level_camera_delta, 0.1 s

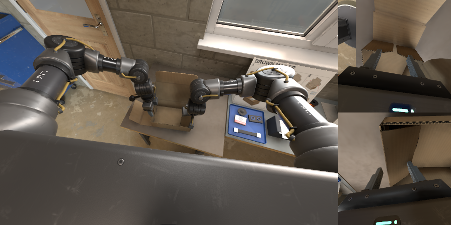R 129 653 335, 4 95 30, -100 6 -5, 66. L -100 637 359, 7 100 0, 15 -1 99, 69. Base. Camera 725, 0 88 47, 100 0 0

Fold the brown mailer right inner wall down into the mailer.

R512529501511515503464 L499509499499500501501 B500500500
